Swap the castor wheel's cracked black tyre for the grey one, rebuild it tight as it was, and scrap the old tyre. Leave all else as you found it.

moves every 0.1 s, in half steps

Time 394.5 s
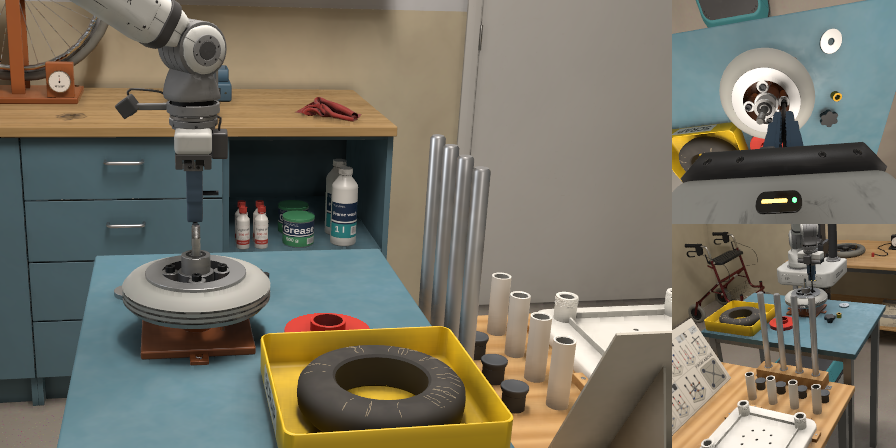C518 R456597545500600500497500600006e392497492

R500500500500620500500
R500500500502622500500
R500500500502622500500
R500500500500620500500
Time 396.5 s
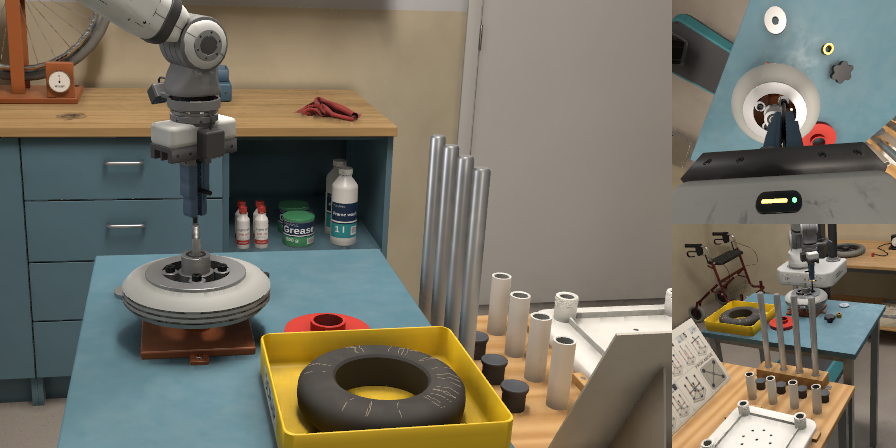C518 R456596545500600500559500581006e391497492

R500500498500388498500
R500502498500428500500
R500504500
R500508500500496500500
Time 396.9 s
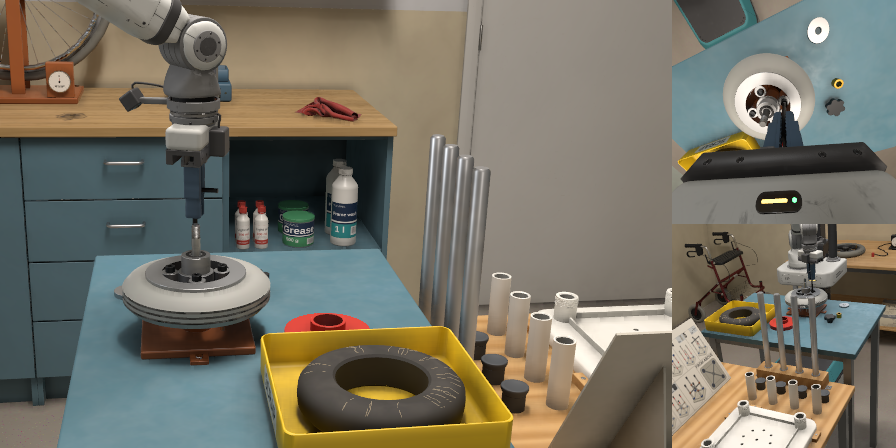C518 R456596545500600500510500600006e391497492

R498508500
R498506500
hold
hold
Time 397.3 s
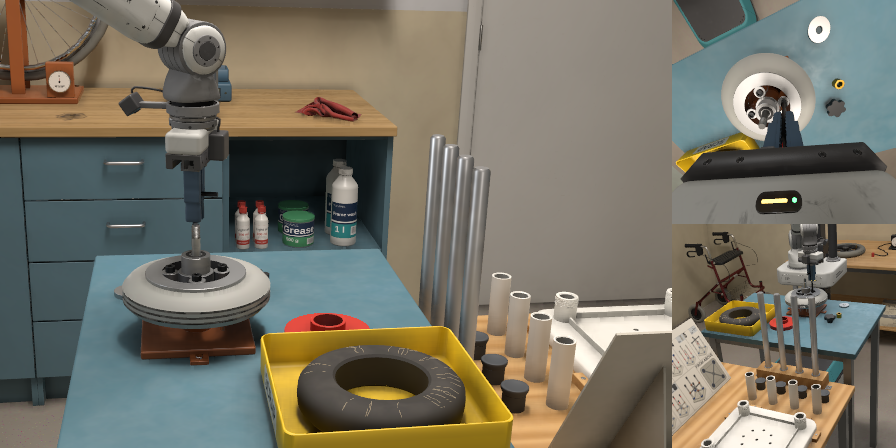C518 R456598545500600500510500600006e391497492

hold
R500500500500546502500
R500500500500594502500
R500500500500618500500
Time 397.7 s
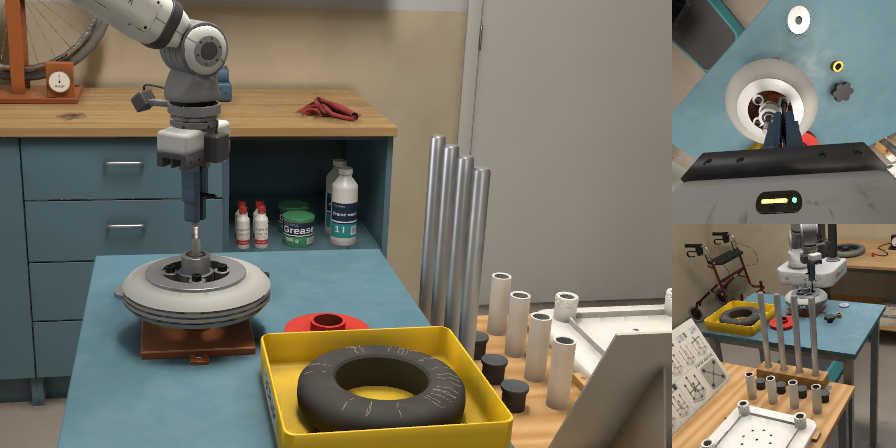C518 R456598545500600500550500587006e392497492

R500500500500620500500
R500500500500620500500
R500500500500620500500
R500500500500620500500
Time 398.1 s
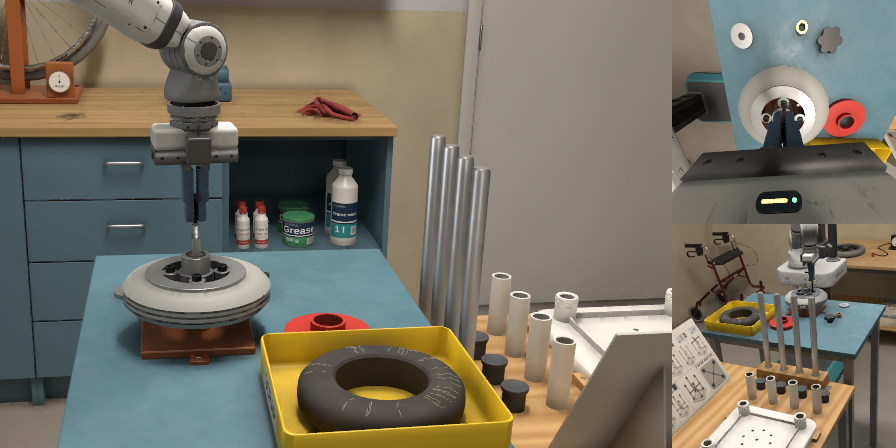C518 R456598545500600500598500520006e392497492

R500500500500620500500
R500500500500620500500
R500498500500612500500
R500492500500572500500
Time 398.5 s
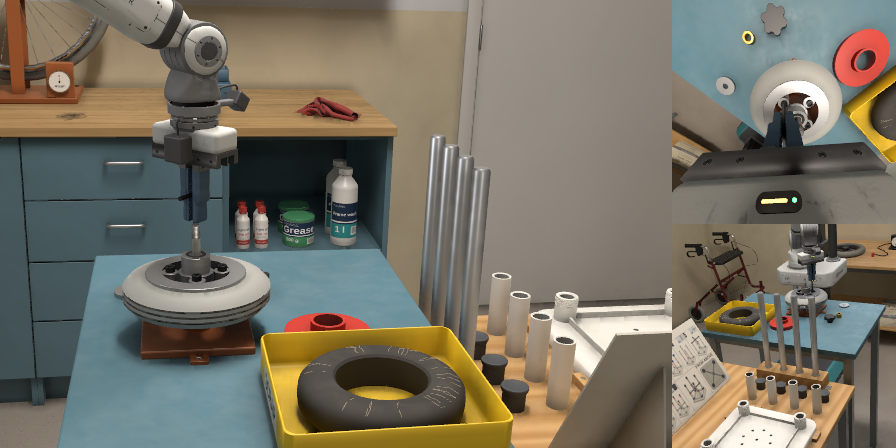C518 R456598545500600500582500443006e392497492

R500486498500520500500
R500486498500456500500
R500494500500406498500
R500500502500382500500
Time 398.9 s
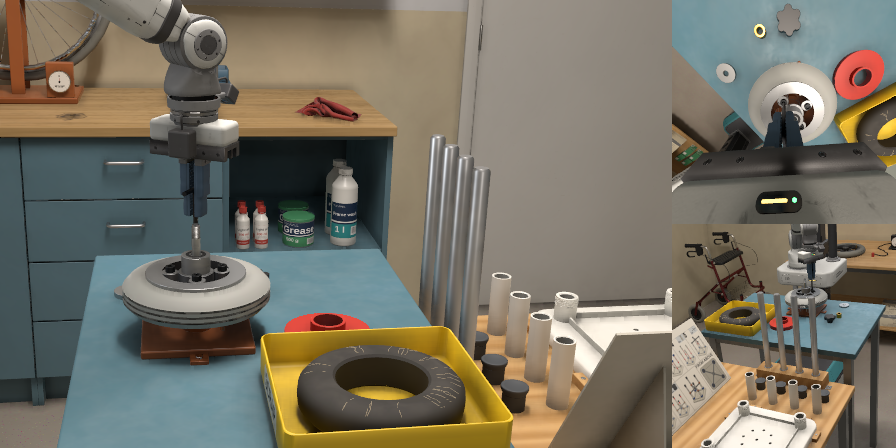C518 R456596545500600500598500479006e391497492

R498500500500378500500
R500498498500378500500
R500498498500378500500
R500500500500376500500
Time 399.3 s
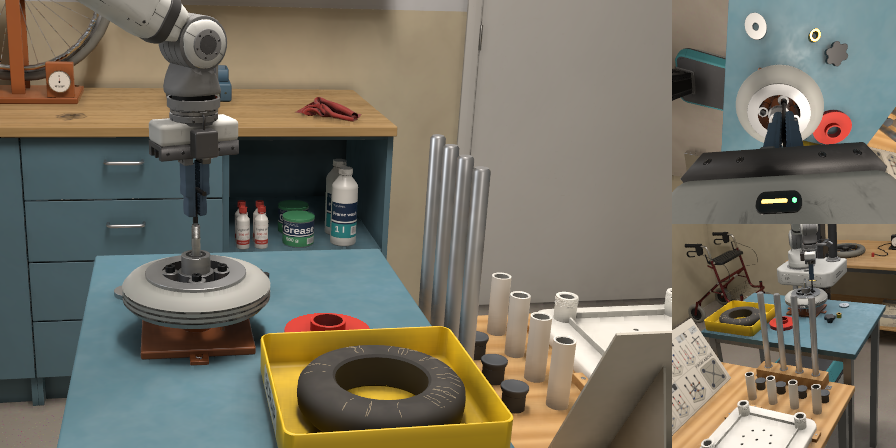C518 R456596545500600500579500561006e391497492

R498500500500376500500
R498500500500376500500
R500500500500376500500
R500500500498376500500
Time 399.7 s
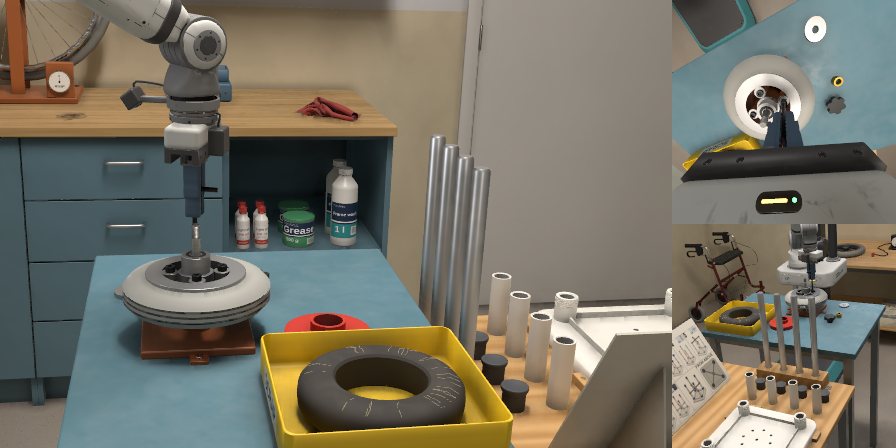C518 R456596545500600500514500599006e391497492

R500500500498378498500
R500498500500378500500
R500498500500376500500
R500500498500376500500
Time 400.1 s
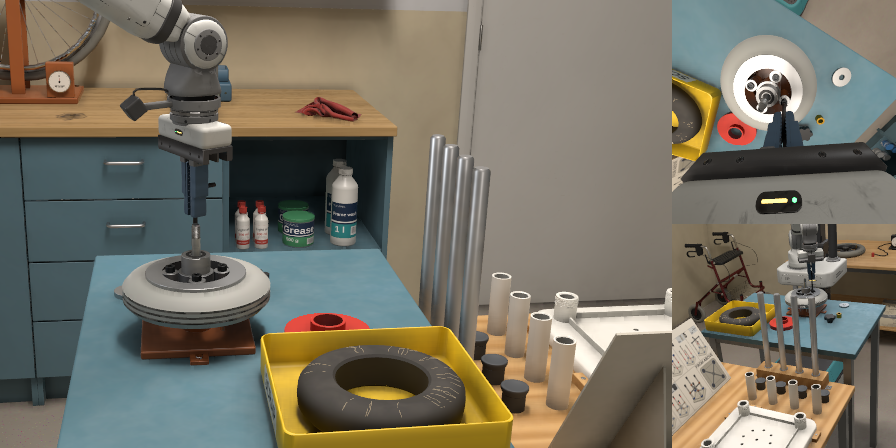C518 R456596545500600500425500567006e391497492

R500500500500376500500
R500500500500376500500
R500500500500376498500
R500500500500376498500
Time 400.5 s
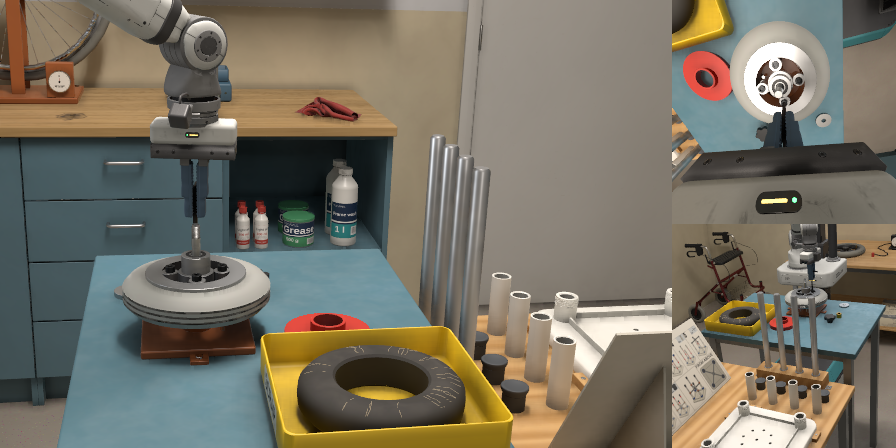C518 R456596545500600500401500485006e391497492

R500498500500376500500
R500500500500376500500
R500500500500378500500
R500498500500378498500
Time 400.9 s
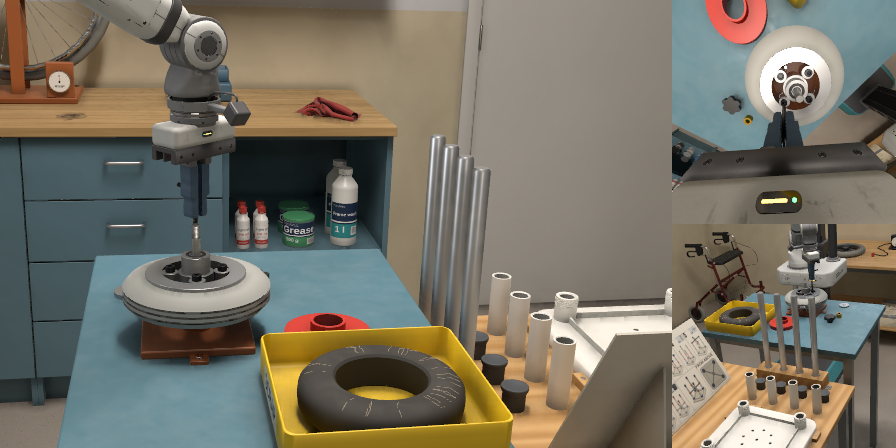C518 R456596545500600500448500414006e391497492

R500500500500384498500
R500502500500424500500
R500504500500470500500
R500508500
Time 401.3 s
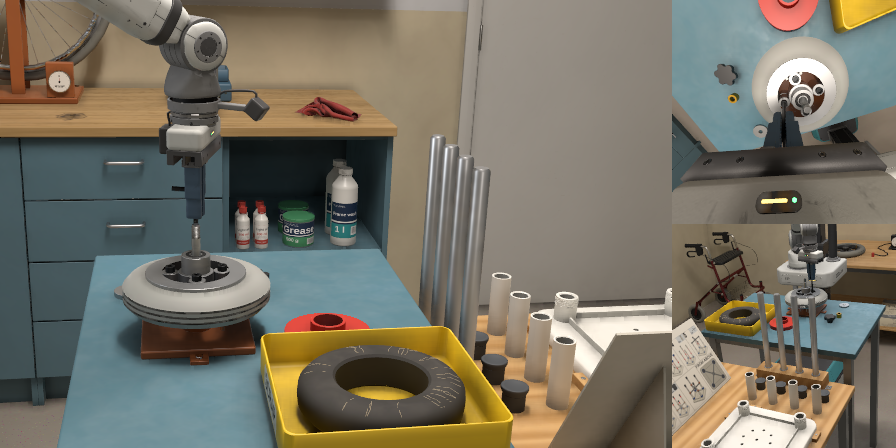C518 R456596545500600500490500400006e391497492

R500510500
hold
R500502500
hold
hold
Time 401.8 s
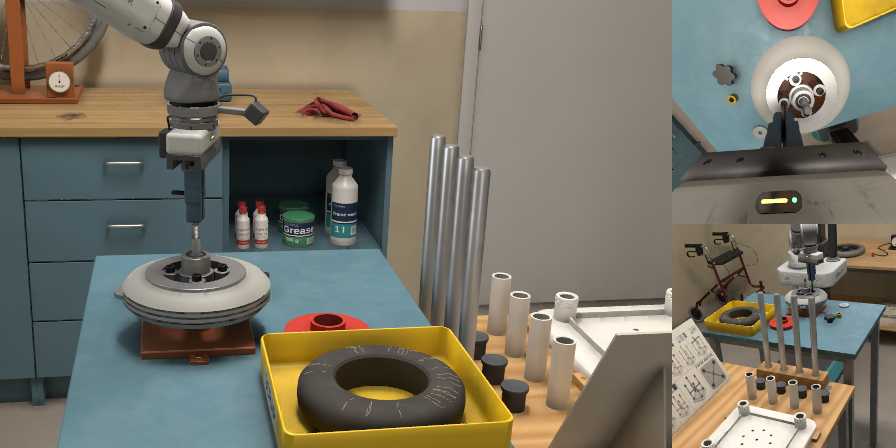C518 R456598545500600500490500400006e392497492

R500500500500548500500
R500500500500596500500
R500500498500620500500
R500500498500622500500
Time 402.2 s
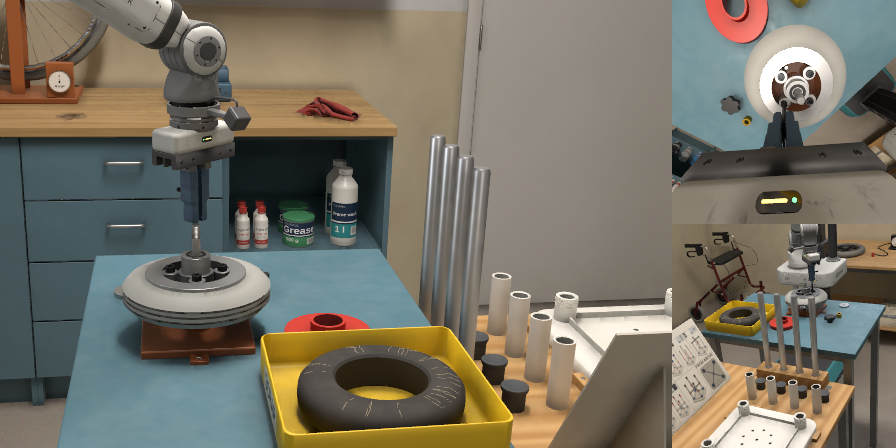C518 R456598545500600500432500426006e392497492

R500500498500624500500
R500500498500624500500
R500500500500624500500
R500500500500624502500
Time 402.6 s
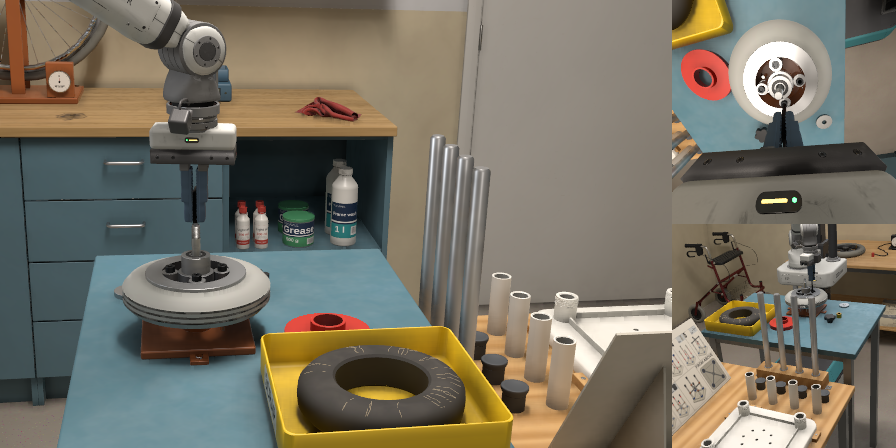C518 R456598545500600500400500506006e392497492

R500500500500624502500
R500500500500624500500
R498500500500624500500
R500500500500622500500
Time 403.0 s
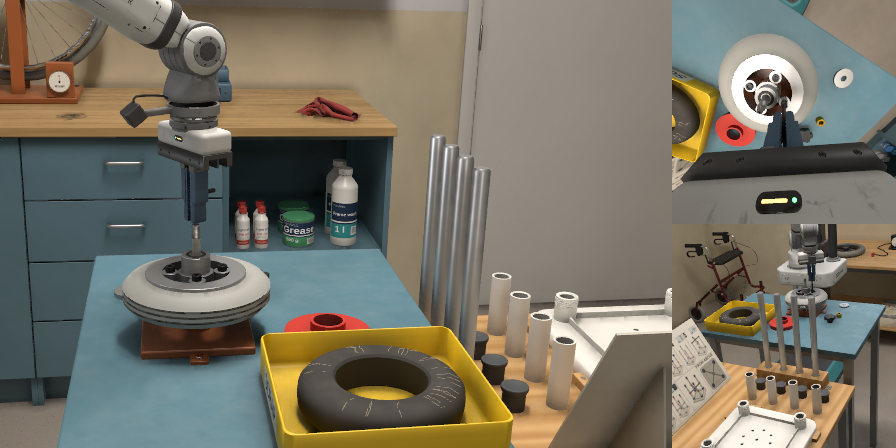C518 R456598545500600500432501574006e392497492

R500500498502622500500
R500500500500624500500
R500500500500624500500
R500500500500624502500
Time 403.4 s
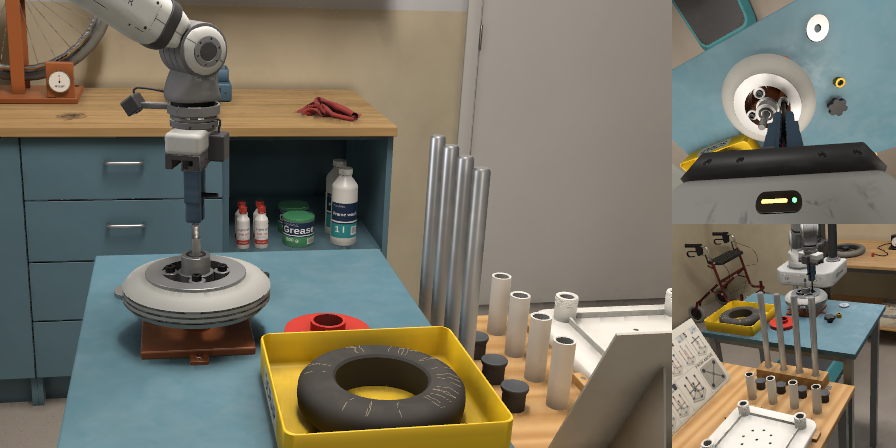C518 R456598545500600499524501597006e392497492

R500500500502624500500
R500500500502624500500
R500500500500624500500
R500500500500624500500
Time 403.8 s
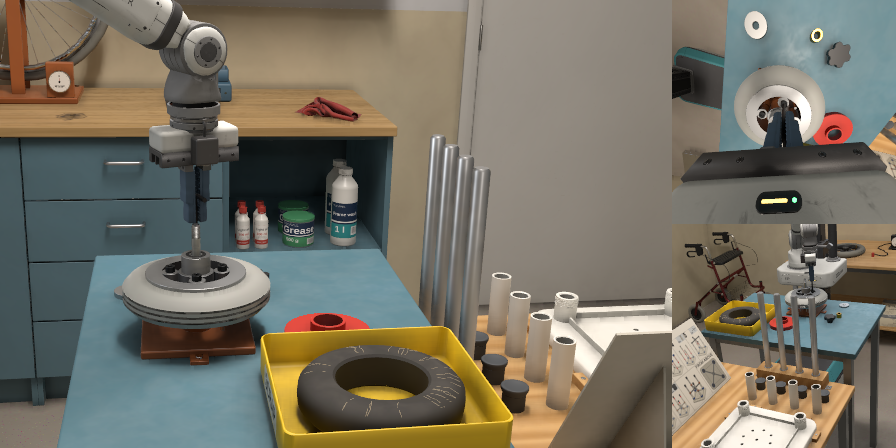C518 R456598545500600500590500543006e392497492

R500500500500624500500
R500500500500622500500
R500500500500622500500
R500498500500616500500
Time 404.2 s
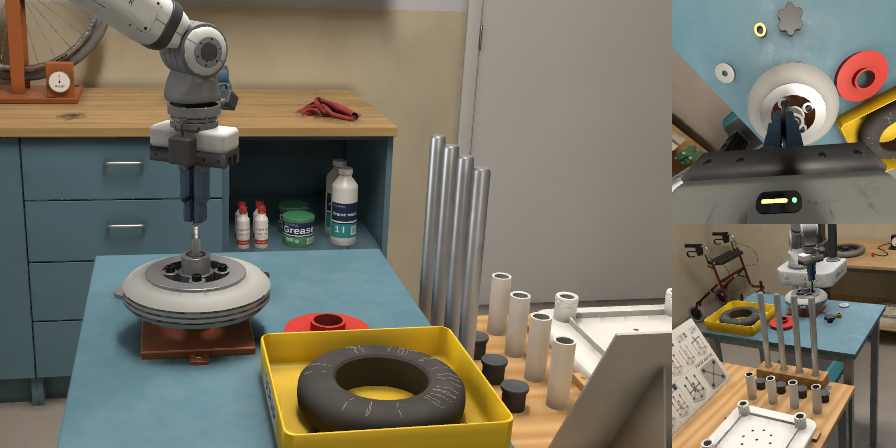C518 R456598545500600500591500459006e392497492

R500492498500576500500
R500486498500522500500
R500486498500456498500
R500494500500406498500
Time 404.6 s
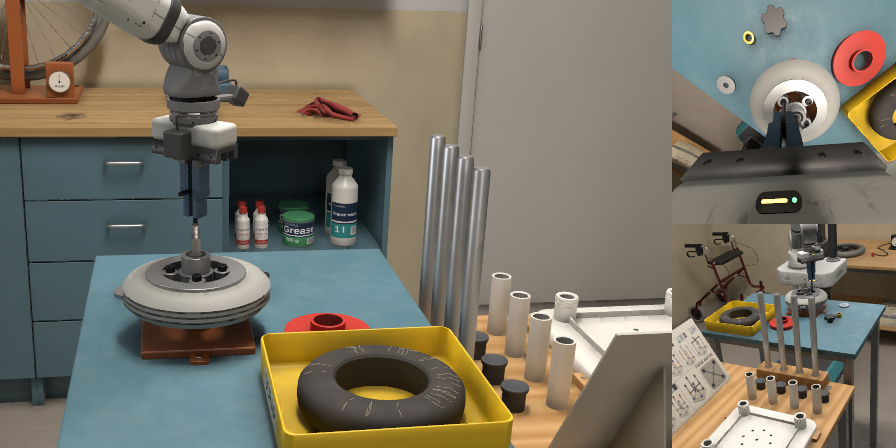C518 R456596545501600500591499458006e391497492

R498500502500382500500
R500500500498378500500
R500498500500378500500
R498500500500378500500
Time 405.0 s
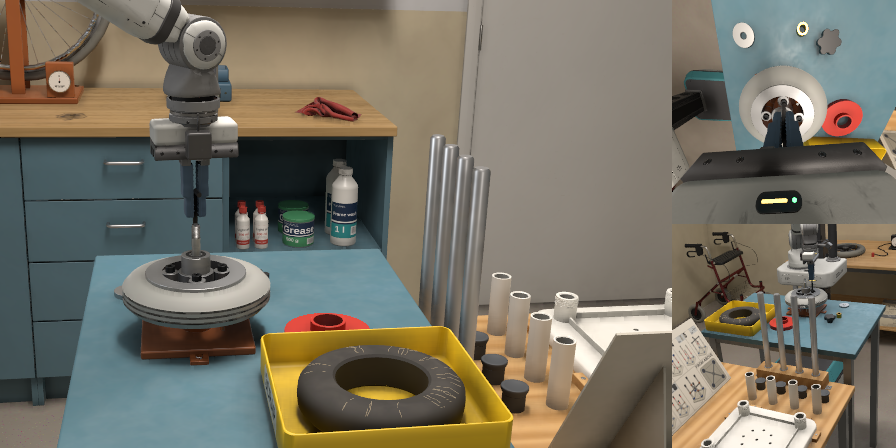C518 R456596545500600500591500542006e391497492

R500500500500378500500
R500500500498376500500
R500500500498376500500
R500500500500376500500
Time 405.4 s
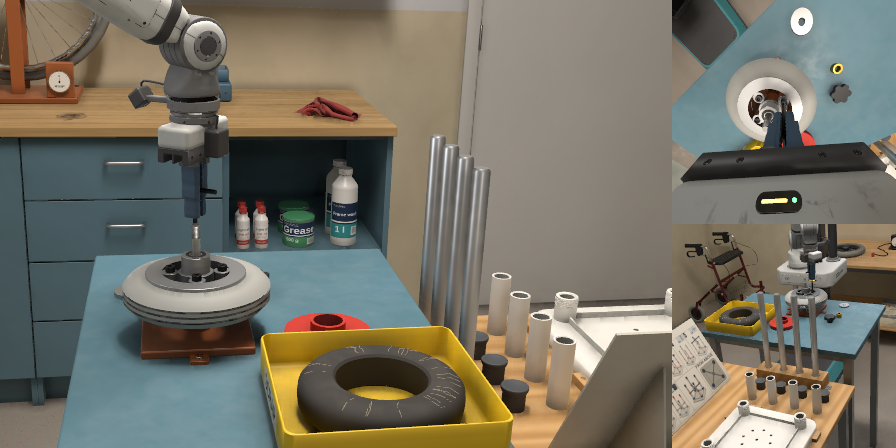C518 R456596545500600500525500597006e391497492

R500498498500376500500
R500498498500376500500
R500500500500376500500
R500500500500378500500
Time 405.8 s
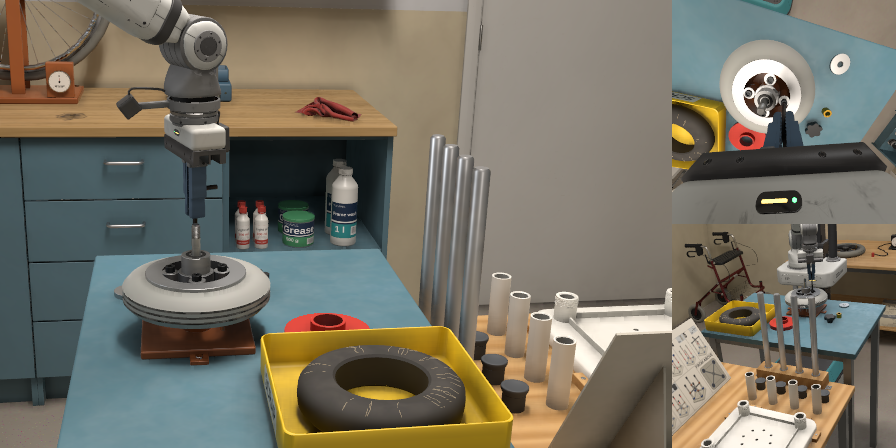C518 R456596545500600500451500587006e391497492

R500500500500378500500
R500500500500376498500
R500500500500376498500
R498498500498376498500
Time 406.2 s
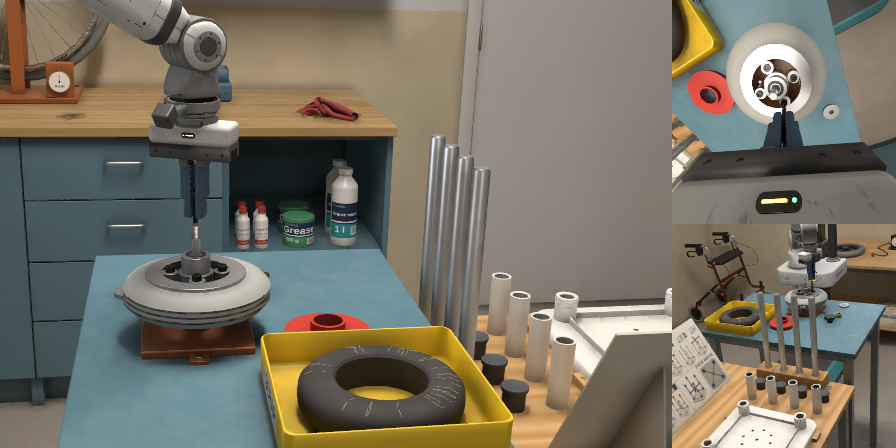C518 R456596545500600500400500507006e391497492

R500498500498376500500
R500500500500376500500
R500500498500376500500
R500500498500376500500
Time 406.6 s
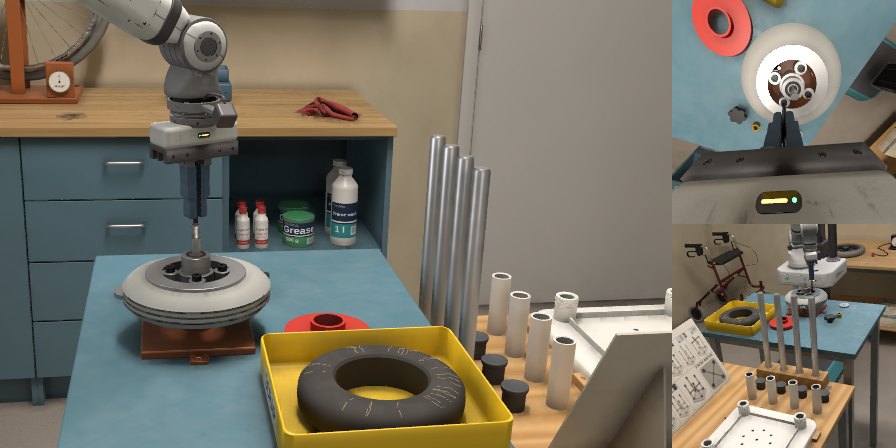C518 R456596545500600500431500427006e391497492

R500498500500378500500
R500500502500386500500
R500502500500426500500
R498504500500468500500
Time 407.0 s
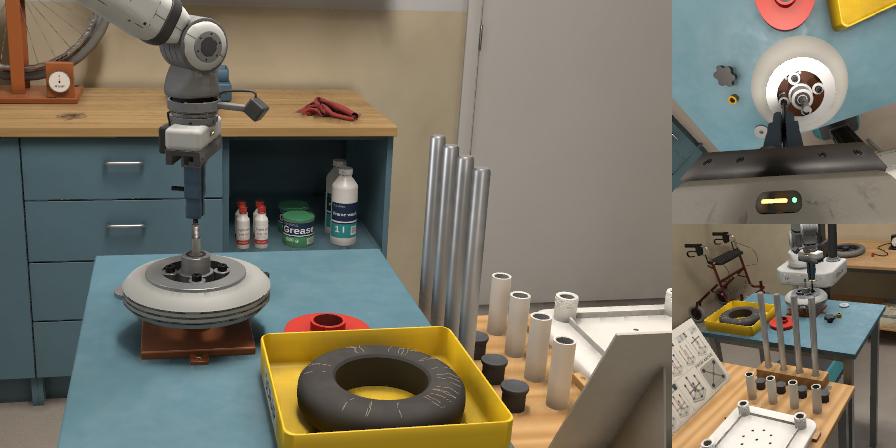C518 R456596545500600500490500401006e391497492

R500508500
R500508500
R500506500
hold
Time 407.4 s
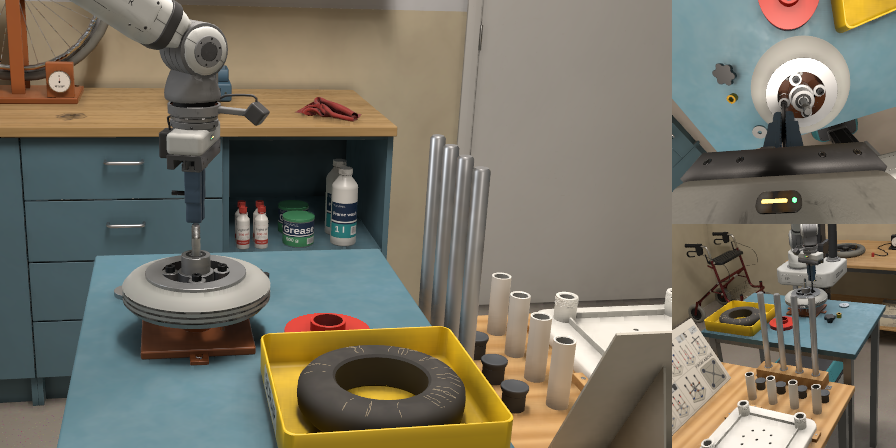C518 R456598545500600500491500400006e392497492

hold
hold
R500500498500548500500
R500500498500598500500
R500500498500622500500
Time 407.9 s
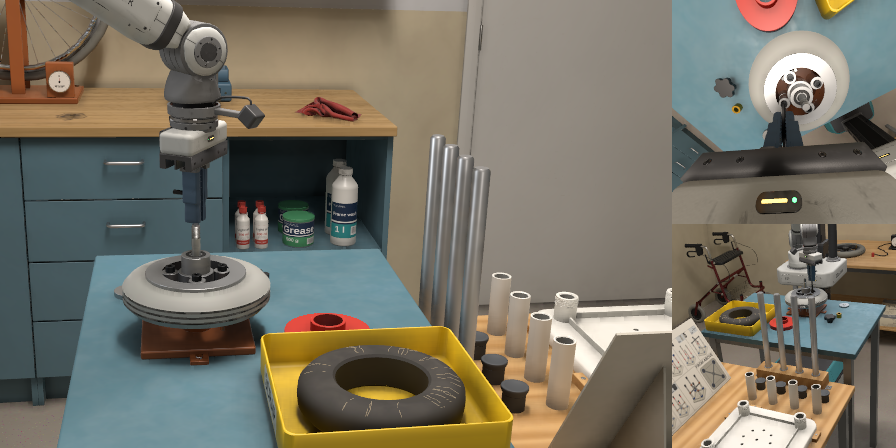C518 R456598545500600500459500409005e392497492

R500500500498624500500
R500500500498624500500
R500500498500624500500
R500500498500622500500
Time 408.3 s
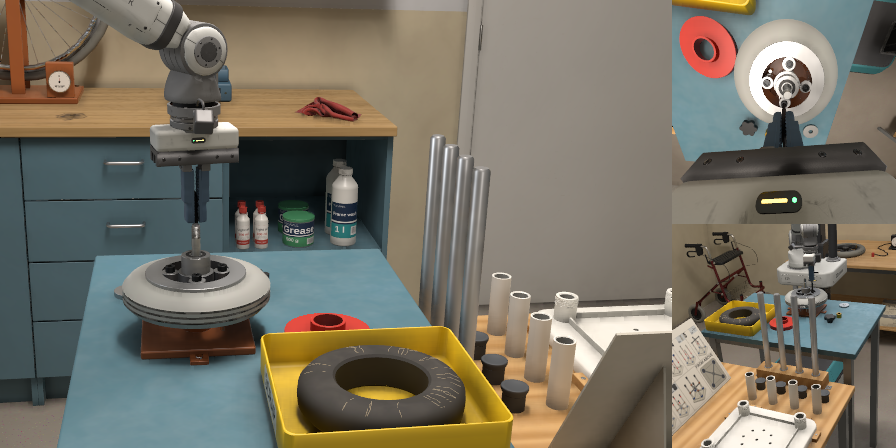C518 R456598545500600500404500473005e392497492

R500500498500622500500
R500500500500624500500
R500500498500624500500
R500500498500624500500
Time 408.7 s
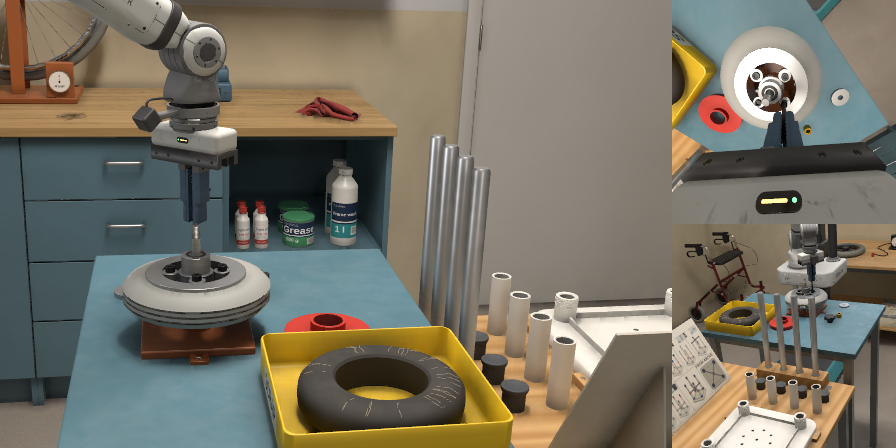C518 R456598545500600500418500557005e392497492

R500500500500624500500
R500500500500624500500
R500500500500624500500
R500500500500624500500
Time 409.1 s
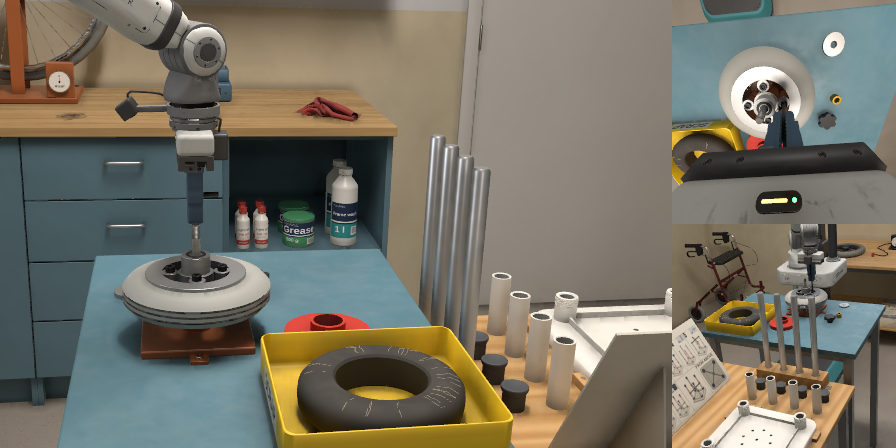C518 R456598545500600500492500600005e392497492

R500500500500624500500
R500500500500624500500
R500500498502624500500
R500500498502622500500
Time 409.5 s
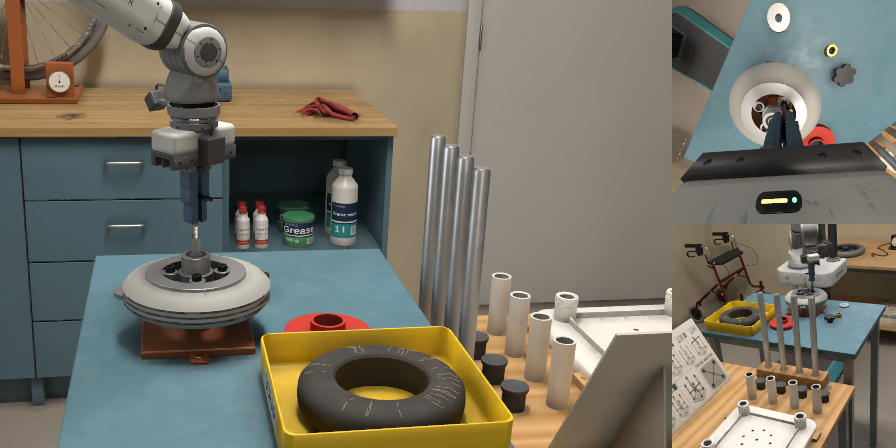C518 R456598545500600500572500570005e392497492

R500500500500622500500
R500500500498624500500
R500500500500624500500
R500500498500624500500
